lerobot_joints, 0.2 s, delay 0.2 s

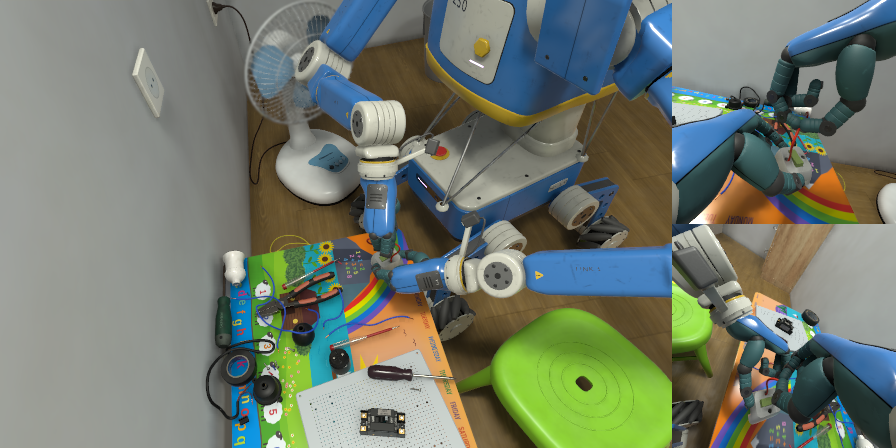R joints 44 13 -64 109 31 -77 42, 385 168 316, -12 5 -99, 67 74 -5, 0, tips 18 39 107, 19 51 109, 6 45 63. L joints -6 69 -43 120 -3 -2 114, 387 166 263, 3 -82 -57, -100 -4 0, 26, tips 15 -18 124, 15 -73 125, 6 -45 63. Torso joints 179. Base. Camera 609 566 950, -20 -60 -77, -90 43 -11
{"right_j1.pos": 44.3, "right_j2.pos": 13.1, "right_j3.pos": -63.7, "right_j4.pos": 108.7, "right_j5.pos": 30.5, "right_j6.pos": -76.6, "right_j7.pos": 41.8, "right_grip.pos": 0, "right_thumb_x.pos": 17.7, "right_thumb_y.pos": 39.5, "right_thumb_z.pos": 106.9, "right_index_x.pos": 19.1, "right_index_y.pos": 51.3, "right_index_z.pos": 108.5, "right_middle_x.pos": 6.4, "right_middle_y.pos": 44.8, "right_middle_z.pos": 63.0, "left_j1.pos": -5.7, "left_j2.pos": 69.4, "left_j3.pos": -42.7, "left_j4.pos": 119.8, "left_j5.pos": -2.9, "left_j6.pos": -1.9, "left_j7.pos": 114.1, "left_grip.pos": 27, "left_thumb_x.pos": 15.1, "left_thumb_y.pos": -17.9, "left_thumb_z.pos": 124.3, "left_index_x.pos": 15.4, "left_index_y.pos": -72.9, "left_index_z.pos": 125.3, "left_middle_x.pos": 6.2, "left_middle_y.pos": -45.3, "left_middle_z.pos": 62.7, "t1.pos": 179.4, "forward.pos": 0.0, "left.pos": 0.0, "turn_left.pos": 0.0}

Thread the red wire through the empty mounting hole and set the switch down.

{"right_j1.pos": 45.9, "right_j2.pos": 12.7, "right_j3.pos": -62.5, "right_j4.pos": 110.0, "right_j5.pos": 32.1, "right_j6.pos": -79.6, "right_j7.pos": 42.1, "right_grip.pos": 0, "right_thumb_x.pos": 18.0, "right_thumb_y.pos": 44.5, "right_thumb_z.pos": 104.2, "right_index_x.pos": 19.7, "right_index_y.pos": 45.8, "right_index_z.pos": 105.1, "right_middle_x.pos": 6.4, "right_middle_y.pos": 44.9, "right_middle_z.pos": 62.9, "left_j1.pos": -5.7, "left_j2.pos": 69.4, "left_j3.pos": -42.7, "left_j4.pos": 119.9, "left_j5.pos": -2.9, "left_j6.pos": -2.0, "left_j7.pos": 114.1, "left_grip.pos": 11, "left_thumb_x.pos": 16.2, "left_thumb_y.pos": -29.9, "left_thumb_z.pos": 122.2, "left_index_x.pos": 16.5, "left_index_y.pos": -61.6, "left_index_z.pos": 123.2, "left_middle_x.pos": 6.2, "left_middle_y.pos": -45.4, "left_middle_z.pos": 62.8, "t1.pos": 179.4, "forward.pos": 0.0, "left.pos": 0.0, "turn_left.pos": 0.0}
